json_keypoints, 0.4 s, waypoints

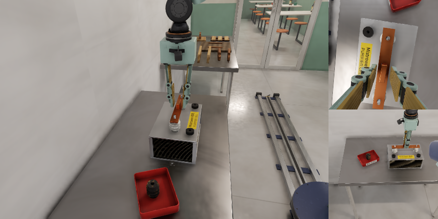R 897 172 198, 0 0 -100, 100 1 0, 35. Camera 771 916 599, 21 -84 -51, -97 -22 -3
{"arm": {"points": [896.9, 171.7, 317.6, 869.0, 171.6, 197.6, 924.4, 172.1, 197.5]}}

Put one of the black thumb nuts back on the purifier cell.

{"arm": {"points": [887.4, 155.7, 353.1, 852.4, 148.1, 233.1, 922.0, 163.6, 233.0]}}
